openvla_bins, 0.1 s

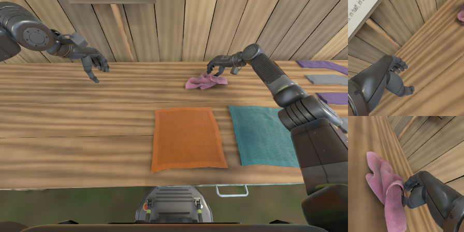R 223 -247 680, -11 33 94, -76 -63 13, 20, tips 15 29 124, 21 65 126, 4 65 125, -12 65 121, -28 67 109. L -302 -172 480, 0 56 83, -17 82 -55, 57, tips 15 -11 124, 21 -83 125, 4 -83 125, -12 -83 121, -28 -85 109. Base. Head 0 47. Camera 1262, 0 -56 -83

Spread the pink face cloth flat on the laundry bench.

128 128 129 128 128 128 38 128 133 127 128 123 129 128 125 128 128 124 128 128 124 128 128 128 128 128 128 128 154 128 128 128 128 128 128 128 128 128 128 128 128 128 128 128 128 128 128 128 128
